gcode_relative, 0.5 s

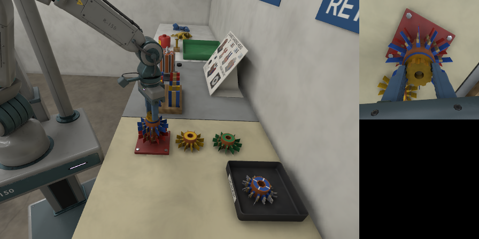R 198 410 144, 0 0 -100, -100 1 0, 36. Base. Camera 717 172 551, -66 45 -60, 54 84 4

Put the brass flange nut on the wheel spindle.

G91 G1 X0.0 Y0.0 Z-1.2 A-0.1 B0.0 C9.6 S49.8
